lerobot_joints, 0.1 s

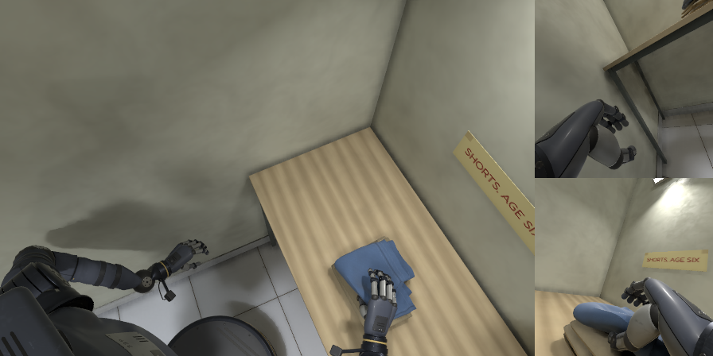R joints -1 45 -23 88 14 24 47, 552 -267 885, 64 55 -53, 63 2 78, 63, tips 16 8 124, 21 86 125, 4 86 125, -13 86 121, -28 89 109. L joints -8 49 -61 91 -80 -40 140, 340 243 662, 41 -19 -89, -91 0 -41, 36, tips 15 -21 124, 21 -72 126, 4 -72 125, -13 -73 122, -28 -75 109. Torso joints 753. Base. Camera 287 -238 1916, 32 34 -89, 60 -79 -9
{"right_j1.pos": -0.6, "right_j2.pos": 45.0, "right_j3.pos": -23.4, "right_j4.pos": 87.7, "right_j5.pos": 13.9, "right_j6.pos": 24.0, "right_j7.pos": 46.9, "right_grip.pos": 65, "right_thumb_x.pos": 15.8, "right_thumb_y.pos": 8.0, "right_thumb_z.pos": 124.1, "right_index_x.pos": 20.6, "right_index_y.pos": 85.9, "right_index_z.pos": 125.4, "right_middle_x.pos": 3.9, "right_middle_y.pos": 85.7, "right_middle_z.pos": 125.1, "right_ring_x.pos": -12.8, "right_ring_y.pos": 86.1, "right_ring_z.pos": 121.4, "right_little_x.pos": -27.8, "right_little_y.pos": 89.1, "right_little_z.pos": 108.9, "left_j1.pos": -8.2, "left_j2.pos": 48.8, "left_j3.pos": -60.6, "left_j4.pos": 90.8, "left_j5.pos": -79.9, "left_j6.pos": -40.1, "left_j7.pos": 139.8, "left_grip.pos": 37, "left_thumb_x.pos": 15.0, "left_thumb_y.pos": -21.4, "left_thumb_z.pos": 124.4, "left_index_x.pos": 21.4, "left_index_y.pos": -71.9, "left_index_z.pos": 125.5, "left_middle_x.pos": 4.1, "left_middle_y.pos": -72.4, "left_middle_z.pos": 124.9, "left_ring_x.pos": -12.8, "left_ring_y.pos": -72.7, "left_ring_z.pos": 121.7, "left_little_x.pos": -27.7, "left_little_y.pos": -74.8, "left_little_z.pos": 108.9, "t1.pos": 753.1, "forward.pos": 0.0, "left.pos": 0.0, "turn_left.pos": 0.0}

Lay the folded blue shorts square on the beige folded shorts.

{"right_j1.pos": -0.1, "right_j2.pos": 45.0, "right_j3.pos": -23.7, "right_j4.pos": 87.4, "right_j5.pos": 13.8, "right_j6.pos": 23.8, "right_j7.pos": 47.1, "right_grip.pos": 75, "right_thumb_x.pos": 13.6, "right_thumb_y.pos": -1.1, "right_thumb_z.pos": 123.2, "right_index_x.pos": 20.6, "right_index_y.pos": 86.3, "right_index_z.pos": 125.1, "right_middle_x.pos": 3.9, "right_middle_y.pos": 85.5, "right_middle_z.pos": 125.2, "right_ring_x.pos": -12.8, "right_ring_y.pos": 86.3, "right_ring_z.pos": 121.4, "right_little_x.pos": -27.7, "right_little_y.pos": 88.0, "right_little_z.pos": 108.6, "left_j1.pos": -8.2, "left_j2.pos": 48.8, "left_j3.pos": -60.6, "left_j4.pos": 90.9, "left_j5.pos": -79.7, "left_j6.pos": -40.1, "left_j7.pos": 139.6, "left_grip.pos": 37, "left_thumb_x.pos": 15.2, "left_thumb_y.pos": -20.8, "left_thumb_z.pos": 124.4, "left_index_x.pos": 21.4, "left_index_y.pos": -72.5, "left_index_z.pos": 125.3, "left_middle_x.pos": 4.3, "left_middle_y.pos": -73.2, "left_middle_z.pos": 125.6, "left_ring_x.pos": -12.8, "left_ring_y.pos": -72.8, "left_ring_z.pos": 121.8, "left_little_x.pos": -27.7, "left_little_y.pos": -74.9, "left_little_z.pos": 108.8, "t1.pos": 752.9, "forward.pos": -0.2, "left.pos": 0.0, "turn_left.pos": 0.0}
